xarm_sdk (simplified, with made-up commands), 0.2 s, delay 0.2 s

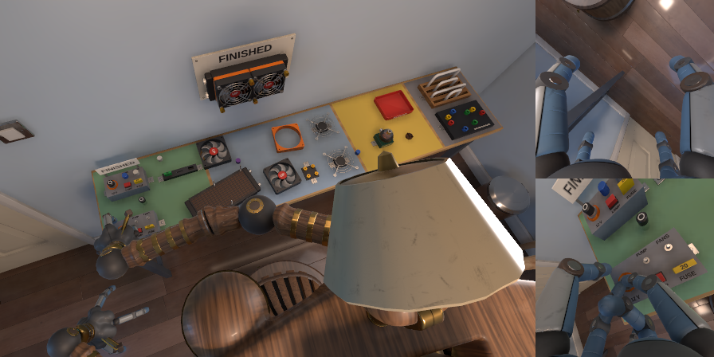R 434 586 920, 55 19 -81, -77 -25 -58, 0, tips 0 -45 179, 9 -3 178, 0 -26 113, -7 -3 177. L 167 679 734, 18 -17 -97, -98 -6 -17, 195, tips 0 110 179, 110 0 179, 0 -110 179, -110 0 179. Base. Camera 75 211 2048, 37 -15 -92, -23 -97 7
right.set_servo_cartesian([434.4, 586.2, 920.1, -144.3, 0.3, -72.0])
right.set_gripper_position(0)
right.move_thumb(0.0, -45.0, 179.1)
right.move_index(9.2, -3.4, 178.4)
right.move_middle(0.0, -25.6, 113.4)
right.move_ring(-6.5, -3.4, 177.3)
left.set_servo_cartesian([166.5, 679.3, 734.0, -170.0, -10.1, -88.4])
left.set_gripper_position(850)
left.move_thumb(0.0, 109.7, 178.8)
left.move_index(109.8, 0.0, 178.8)
left.move_middle(0.0, -109.8, 178.8)
left.move_ring(-109.8, 0.0, 178.8)
base.move(0.0, 0.0, 0.0)

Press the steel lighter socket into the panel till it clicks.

right.set_servo_cartesian([436.2, 584.4, 912.7, -145.0, 0.0, -72.2])
right.move_index(14.1, 14.5, 180.3)
right.move_middle(0.0, -25.7, 113.1)
right.move_ring(-19.7, 13.4, 183.3)
left.set_servo_cartesian([167.3, 680.2, 733.0, -170.0, -10.2, -88.3])
